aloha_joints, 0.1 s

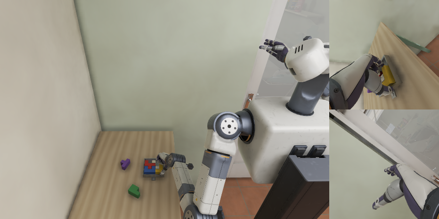R joints 71 41 -41 132 -159 74 -35, 550 -94 690, 60 79 7, 79 -61 2, 96, tips 15 -12 123, 21 106 124, 4 106 125, -13 107 122, -28 104 102. L joints -40 14 18 120 0 -44 -7, 292 439 43, 1 44 -90, -100 0 -1, 48, tips 15 -4 124, 15 -89 126, 6 -43 73, -10 -40 63, -21 -39 58. Torso joints 901. Camera -461 461 984, 82 -4 -57, -3 -100 2
[-0.695, 0.241, 0.320, 2.090, 0.000, -0.760, -0.122, 0.50, 0.015, -0.004, 0.124, 0.015, -0.089, 0.126, 0.006, -0.043, 0.073, -0.010, -0.040, 0.063, -0.021, -0.039, 0.058, 1.231, 0.718, -0.711, 2.297, -2.774, 1.294, -0.619, 1.00, 0.015, -0.012, 0.123, 0.021, 0.106, 0.124, 0.004, 0.106, 0.125, -0.013, 0.107, 0.122, -0.028, 0.104, 0.102, 0.901]

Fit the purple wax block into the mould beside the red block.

[-0.705, 0.252, 0.331, 2.133, 0.016, -0.796, -0.121, 0.50, 0.015, -0.003, 0.124, 0.015, -0.090, 0.126, 0.006, -0.043, 0.073, -0.010, -0.040, 0.065, -0.021, -0.039, 0.060, 1.231, 0.718, -0.711, 2.297, -2.774, 1.294, -0.619, 1.00, 0.015, -0.012, 0.123, 0.021, 0.106, 0.124, 0.004, 0.106, 0.125, -0.013, 0.107, 0.122, -0.028, 0.104, 0.102, 0.901]
